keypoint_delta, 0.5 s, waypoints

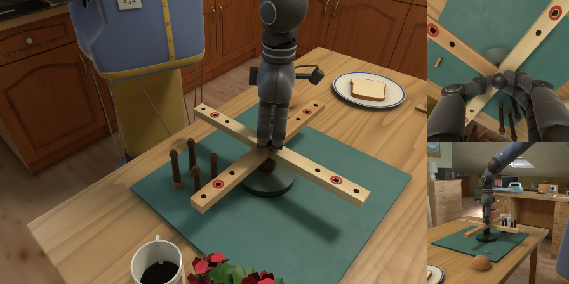R 111 441 534, 1 100 -1, -16 -1 -99, 19, tips 0 -21 176, 15 20 178, -15 22 178. Camera 577, -1 65 76, 100 2 0

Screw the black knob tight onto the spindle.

R501499497516500472484501531t500514495i500490497m500489496
